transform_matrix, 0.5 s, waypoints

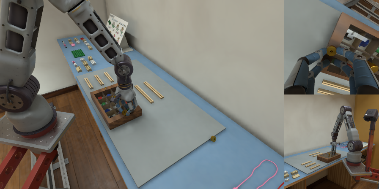R 463 -386 840, 0 1 -100, 37 93 1, 21, tips 18 -18 147, 18 19 146, -18 13 145, -18 -13 145. Base. Camera -75 -573 1402, 76 15 -63, 19 -98 0
matrix: -0.930 0.367 0.002 0.463 0.367 0.930 0.010 -0.386 0.002 0.010 -1.000 0.840; gripper: 0.021; thumb: 0.018 -0.018 0.147; index: 0.018 0.019 0.146; middle: -0.018 0.013 0.145; ring: -0.018 -0.013 0.145
base: 0.000 0.000 0.000

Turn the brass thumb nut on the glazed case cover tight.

matrix: -0.044 0.999 0.000 0.448 0.999 0.044 0.009 -0.398 0.009 0.000 -1.000 0.839; gripper: 0.005; thumb: 0.018 -0.006 0.142; index: 0.018 0.003 0.140; middle: -0.018 0.003 0.141; ring: -0.018 -0.004 0.141
